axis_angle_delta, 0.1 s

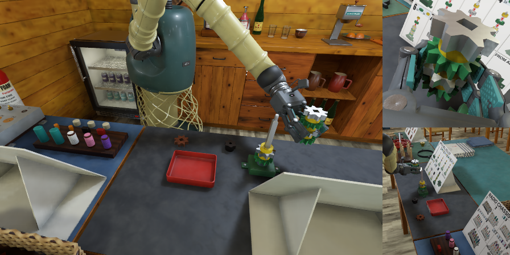R 996 -212 158, 86 -37 -35, -40 -92 0, 56. Camera 1096 -759 500, -60 53 -60, 66 75 0

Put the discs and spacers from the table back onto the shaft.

position: -0.8 -0.9 5.1; rotation: 0.02 -0.01 1.00 1.0; gripper: 4.7
